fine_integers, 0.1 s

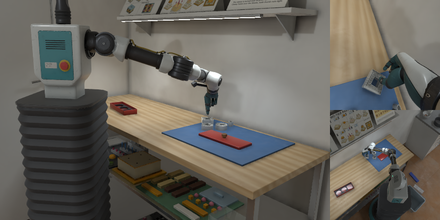R 392 -648 70, 0 0 -100, 100 5 0, 12, tips 15 27 124, 15 66 125, 7 43 74, -10 40 66, -22 39 60. Base. Camera -1308 -559 500, 97 9 -25, 9 -100 1
39219,-64822,6976,21599,22800,3,1226,1507,2747,12435,1501,6641,12503,665,4305,7378,-975,4015,6596,-2161,3923,5993,0,0,0

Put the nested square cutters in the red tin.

39218,-64837,6852,21603,22799,24,1216,1524,2753,12436,1479,6658,12505,661,4303,7387,-978,4006,6592,-2144,3925,6003,-7,1,4
